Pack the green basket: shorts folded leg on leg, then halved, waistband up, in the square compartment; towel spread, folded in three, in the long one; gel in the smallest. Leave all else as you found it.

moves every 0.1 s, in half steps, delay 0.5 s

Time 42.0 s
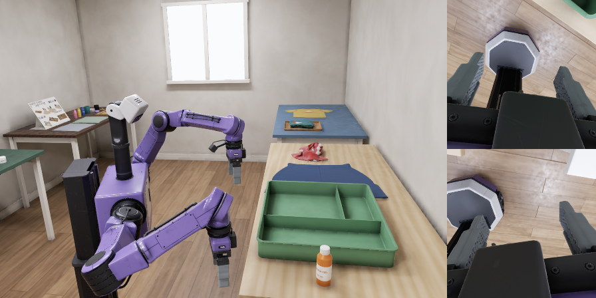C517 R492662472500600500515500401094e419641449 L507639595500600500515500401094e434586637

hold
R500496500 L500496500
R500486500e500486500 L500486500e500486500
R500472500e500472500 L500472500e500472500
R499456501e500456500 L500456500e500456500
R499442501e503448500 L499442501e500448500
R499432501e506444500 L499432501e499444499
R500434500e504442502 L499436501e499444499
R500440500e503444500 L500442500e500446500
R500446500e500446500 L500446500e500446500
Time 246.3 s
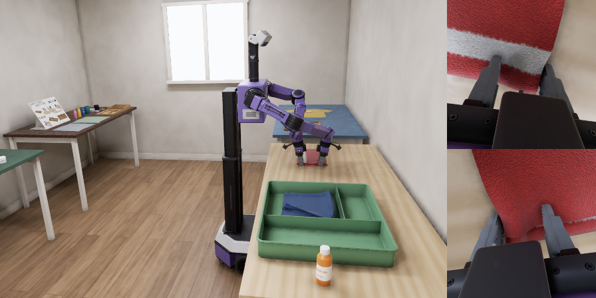C517 R652705811485597517519486597044e598620756 L622705816520597510482514403045e627607879

R502504511510500499493 L504504513510500499492
R501506513513500499500 L504504513513500499500
R502506511513500499490 L504506513514500498490
R502504511514500498490 L504504513514500498490
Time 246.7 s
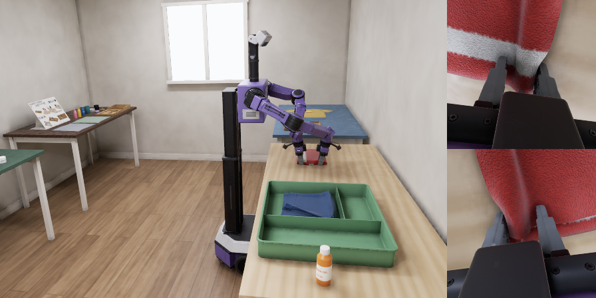C517 R652705813486597520519483597030e597621756 L623705818520597514482517403031e627606879

R502506509511500498491 L502506511511500498491
R504506507507500499491 L502504509507500499491
R503508503503500500493 L504508507504500499493
R503508503500498500493 L503508506503500500493
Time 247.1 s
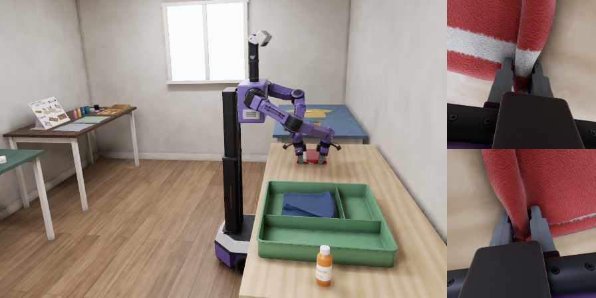C517 R652705815487596526519476595019e597621755 L623705819521596519482523404018e627606878

R501508501500498500494 L503508503501500501494
R503508500500500500494 L503508503501500501494
R503510500500500500494 L503508503500500500494
hold
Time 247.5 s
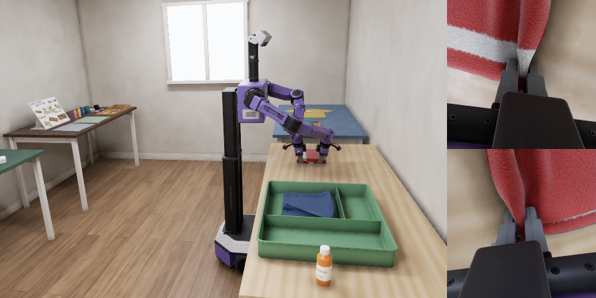C517 R652704816488594532519470594013e595622754 L623704821523594525483529406013e625606875

hold
hold
R503500503497496500500 L501500504500496503500e504504507
R504488504496492498500 L501488507498492504500e511502515
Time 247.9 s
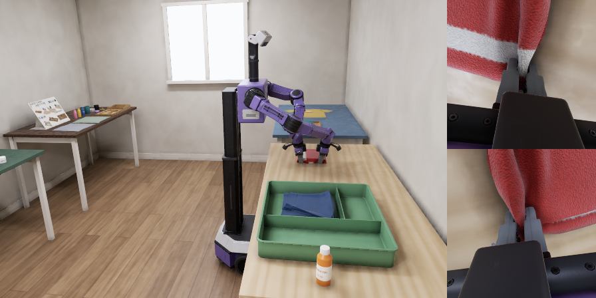C517 R653704817488594532518470594012e595622754 L623704821523594526482530406012e625606875

R504474507 L502474511e519498529
R505460509496496498500 L504460513497496503500e523486531
R504446510497500500500 L502446514497500500500e524470532
R501436513497502500500 L501438516497502500500
R501430513497502500500 L502432517497502500500
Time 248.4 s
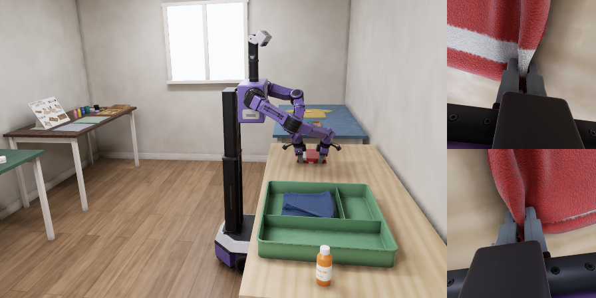C517 R652704817488594532518470594012e595622754 L623704821523594525483530406012e625606875

R504428513496504501500 L503428519499502501500
R504424513496504501500 L503424519499502501500e520446533
R504422516e511464498 L503422519499504501500e516438532
R502420517496502501500e510464499 L501420518496502501500
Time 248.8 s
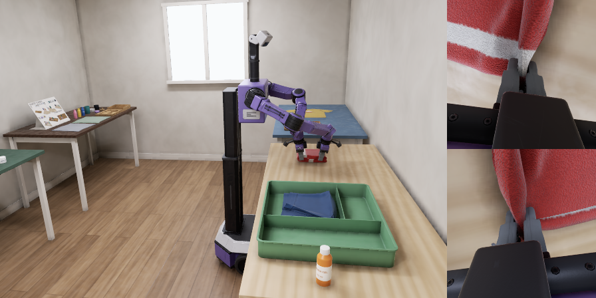C517 R653699818487595530515472595011e597619754 L624699823521595524485528405011e628604880

R502418517496500501500e514462503 L501418518
R502416517496500501500e517458506 L502418517496500501500
R503416519496500501500e514458506 L503418519
R505416517496500501500e512460508 L503418519496500501500
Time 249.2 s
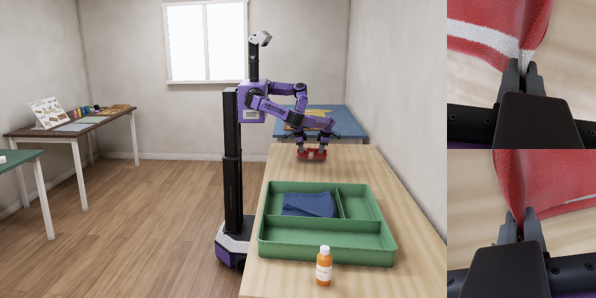C517 R653689820488595528517474595011e598613752 L624688825521595522483526405011e632594885

R505416517496500501500 L503416519
R502416517496500501500 L502416517496500501500
R502416517494500500500 L502416517e497450541
R504416516494504500500 L503418519497504503500
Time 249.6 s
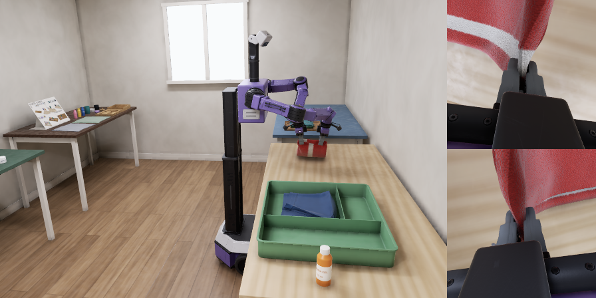C517 R654673823488596526518476596011e600607752 L625673828521596519482523404011e634584891

R505416512496508501500 L505418520496508501500
R505416506496516501500 L506418521496514501500e495462551
R503418500496522501500 L506416521496522501500e495466554
R500418492496530501500 L509418522499530501500e496476555
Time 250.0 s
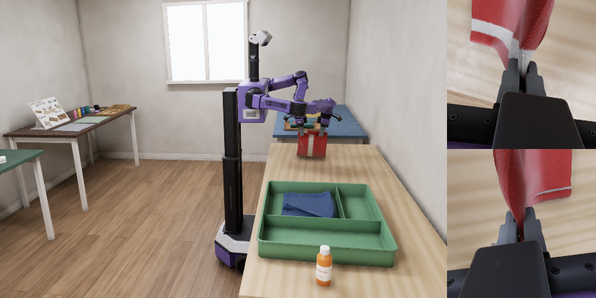C517 R655659826487596524518479596011e602599754 L626659831521596517482521404011e634575897

R499420482497536503500 L512420519499536501500e495480551
R498424474499540501500 L512426516500540500500e497488547
R496428472499542501500 L512428510500542500500e497490541
R494432470500544500500 L512432508501542501500e497494535
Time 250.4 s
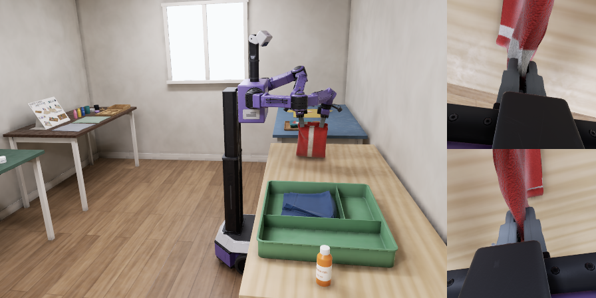C517 R655645828488597522522481596011e604591755 L626645835521597514478518404011e633567905

R493436469500544500500 L515436508501544501500e497498532
R491442470500544500500 L517444506500542500500e500504530
R491448470500544500500 L518450505501544499500e502508528
R491456473500544500500 L518456505501542499500e503512524
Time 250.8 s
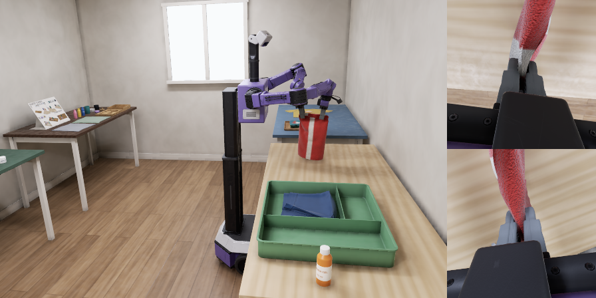C517 R655633826491597522536483592011e602582753 L628633838522597509463517409011e633563914

R488462473501544501500 L521460505501542499500e505516523
R487468474501542501500 L521466502500542500500
R487472474500542500500 L523472501500544500500
R487478477499542501500e471486480 L523480501500544500500
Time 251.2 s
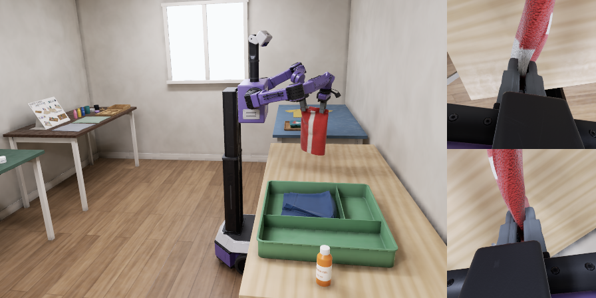C517 R654621821497597524560483578011e596576749 L631620839523597503440517422011e633563920

R487484477499544501500 L523486501500542500500
R484490480500544500500 L524492500500542500500
R485494481500544500500 L524496497500542500500e511538509
R484498482500542500500 L524498497501542499500e511540506
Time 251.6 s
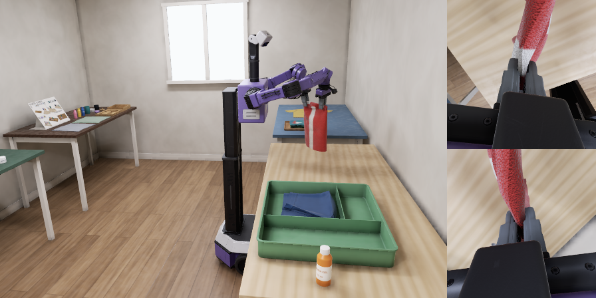C517 R652614816503597524577483561011e591571745 L634613840524597497423517439011e633565924

R484500482500542500500 L524500494501542499500e511542503
R484500482500542500500 L524500494500544500500e510540502
R482500484500544500500 L526500493500544500500e508538500
R482500487500544500500 L524500491500544500500e509540498
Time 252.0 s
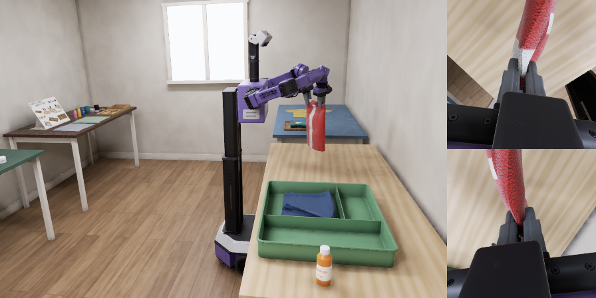C517 R650611812508597522590483540011e586569742 L638611840522597491410517459011e635570927

R482500489500542500500 L524500491500542500500
R485498489500538500500 L522500491500536500500
R488498492500532500500 L519500491500530500500
R489498494499524501500 L514500492501524499500
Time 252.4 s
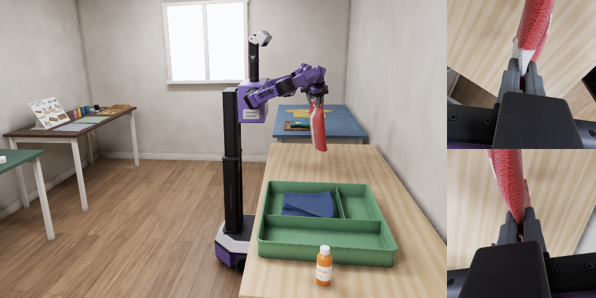C517 R647611809514597520597483518011e581567739 L642610839520597486403517482011e636576928

R492500497499518501500 L512500495501518499500
hold
hold
L500498500500502500500
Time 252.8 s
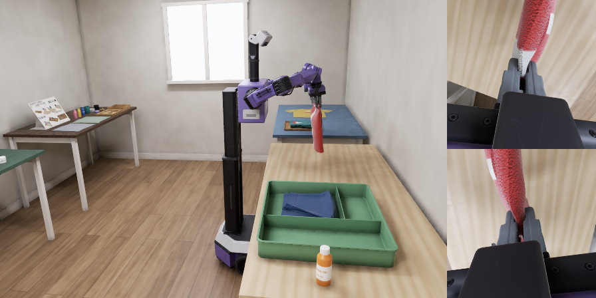C517 R644611807518597516598483494011e577565738 L646610837515597482402517506011e638582927

hold
hold
hold
hold
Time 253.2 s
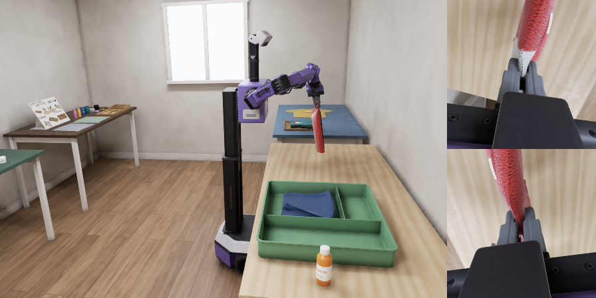C517 R643611807519597514597483483011e576564737 L648611836514597481403517517011e638584926

hold
hold
hold
hold
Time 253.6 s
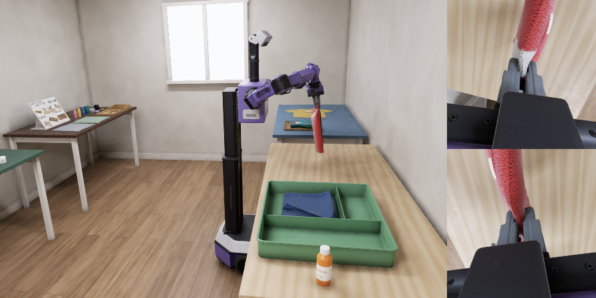C517 R643611807519597514597483483011e576564737 L648610836513597481403517518011e638584926

hold
hold
hold
hold
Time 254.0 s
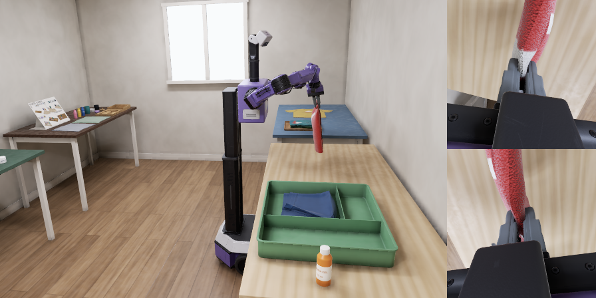C517 R643611807519597514597483483011e576564737 L648610836513597481403517518011e638584926

hold
hold
hold
hold
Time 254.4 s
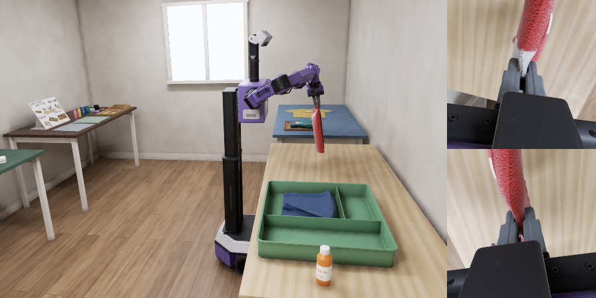C517 R643611807519597514597483483011e576564737 L648610836513597481403517518011e638584926

hold
hold
hold
hold
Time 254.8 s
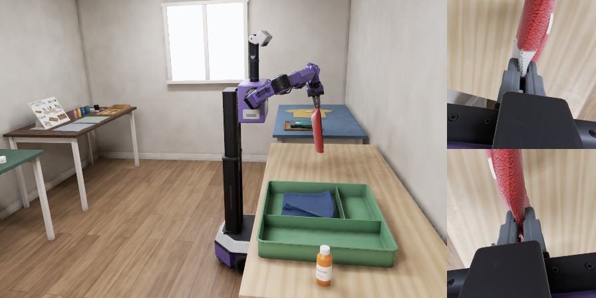C517 R643611807519597514597483483011e576564737 L648610836513597481403517518011e638584926

hold
hold
hold
hold
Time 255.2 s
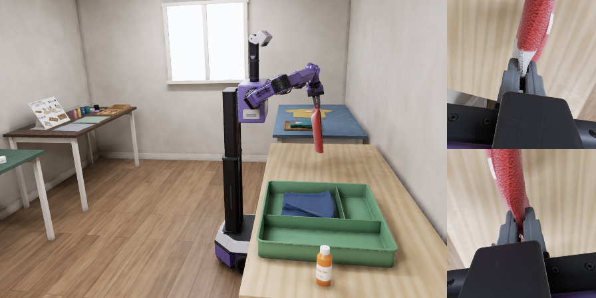C517 R643611807519597514597483483011e576564737 L648610836513597481403517518011e638584926

B493500500
B478500500
B463500500
B456500500
B460500500
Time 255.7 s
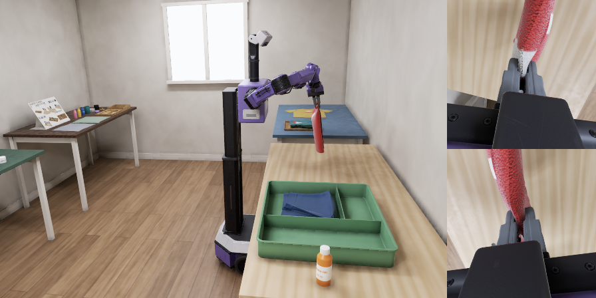C517 R643611807519597514597483483011e576564737 L648610836513597481403517518011e638584926

B472500500
B489500498
B499500494
B503500488
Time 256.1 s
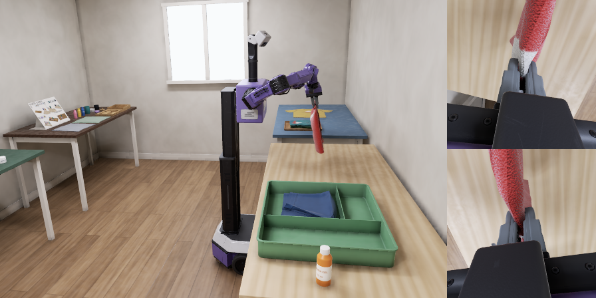C517 R638612808518597514597484483011e569564739 L644611837512597481403516518011e631584927

B501500480
R489494500 B500500472
L484494501 B499500464
B500500458
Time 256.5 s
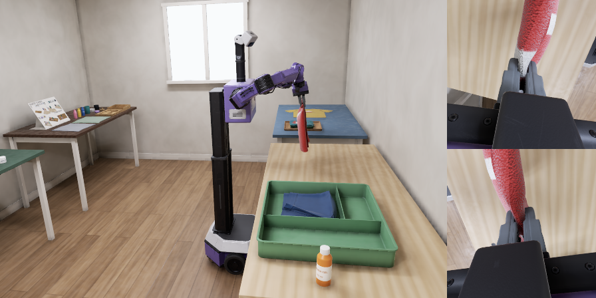C517 R621610811520597513597482483011e557564741 L627609840515597480403518518011e619584930

R504502496 B500500451
B500500445
L503500497500502500500 B500500439
R493496498 B500500434
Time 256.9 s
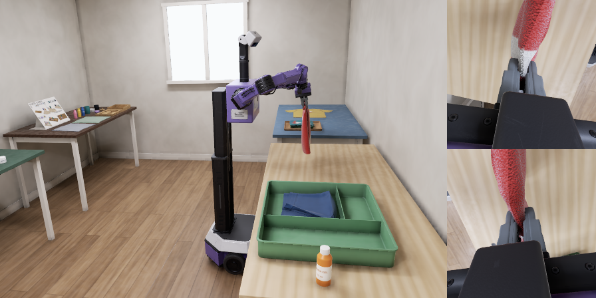C517 R623611805519597513596484478011e551564739 L630611834512597480404516522011e623584925

R492496500 B500500429
B500500424
R500500500500502500500 B500500420
R501500499 B500500417
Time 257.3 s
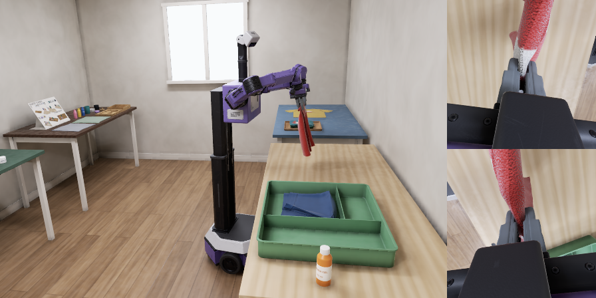C517 R614611792521597510592483466011e535564736 L624611820510597478408517535011e630584910

B500500414
B500500411
L496500501 B500500409
B500500408
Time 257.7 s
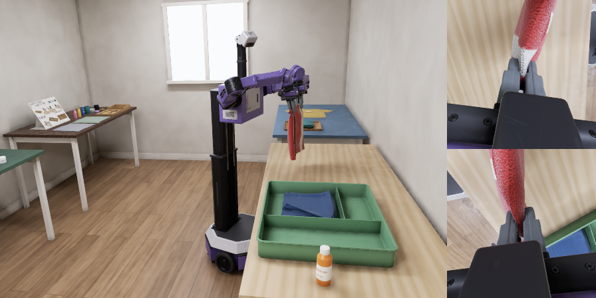C517 R597610775523597506584483448011e510564735 L613610800505597477417517552011e637584888

B500500408
B500500408
B500500409
B500500410
